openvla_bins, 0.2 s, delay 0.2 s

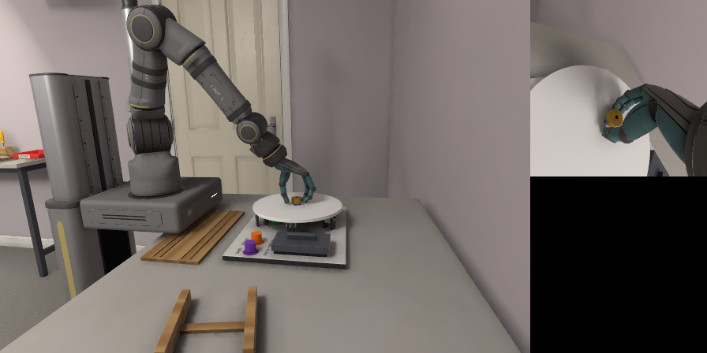R 80 58 851, 4 98 21, 99 -6 10, 34, tips 13 15 104, 20 62 105, 6 62 105. Base. Camera 319, -5 -97 -22

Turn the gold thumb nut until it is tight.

128 128 127 123 49 110 108 128 128 128 128 128 128 128 128 128 128 128 128
